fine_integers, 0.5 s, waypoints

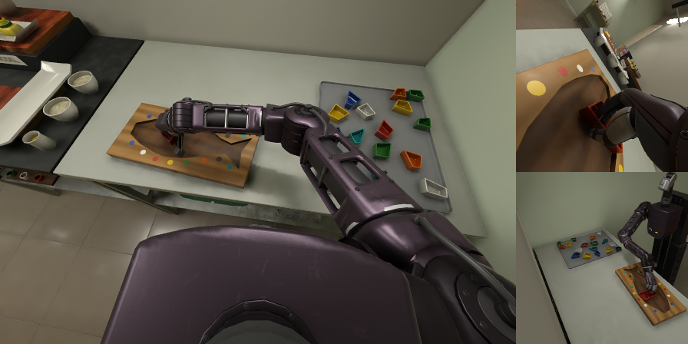R 429 312 37, 30 11 -95, 19 97 17, 14, tips 13 26 105, 20 53 105, 5 53 105, -8 34 52, -18 34 48. Base. Camera 111 6 501, 41 4 -91, 11 -99 0
42857,31208,3653,3080,28263,2018,1443,1319,2591,10461,2038,5283,10509,544,5305,10545,-824,3351,5215,-1823,3361,4751,0,0,0

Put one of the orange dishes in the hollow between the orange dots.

44373,27831,7245,4970,28016,1587,1478,1219,2591,10461,2001,5239,10509,549,5355,10558,-850,3393,5560,-1758,3384,4914,5,1,-4
